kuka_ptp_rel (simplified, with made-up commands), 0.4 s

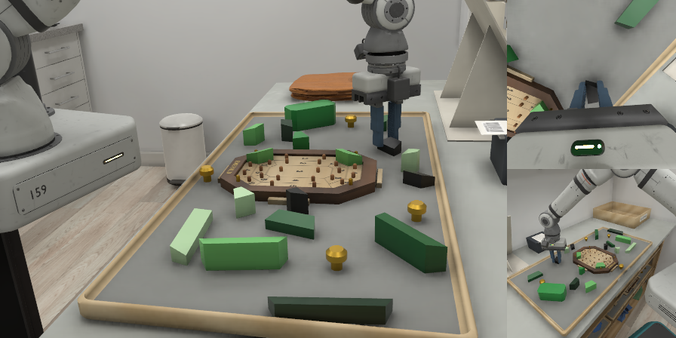R joints -39 51 81 0 48 -103, 554 403 37, 1 0 -100, 60 80 0, 21. Torso joints 505. Camera 832 -497 340, -50 79 -35, 86 51 -7

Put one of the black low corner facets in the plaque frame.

PTP_REL {A1 0.24, A2 -4.70, A3 1.97, A4 0.02, A5 2.79, A6 -0.76}
GRIP(0.2)
